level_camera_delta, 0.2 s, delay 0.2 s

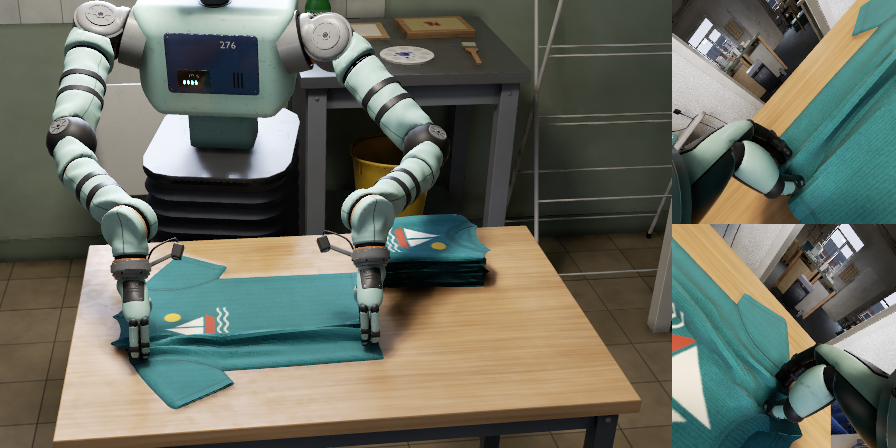R -301 927 1344, 0 100 0, 12 0 -99, 26, tips 13 19 105, 18 58 105, 4 58 105. L 68 927 1395, 0 100 0, -13 0 99, 26, tips 13 -19 105, 18 -58 105, 4 -58 105. Base. Camera 941, 1 46 89, 100 -2 0

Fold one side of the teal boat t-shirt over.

R500503499500500500474t503532488i499480494m500489496 L501503499500500500474t502471490i500518494m500510497
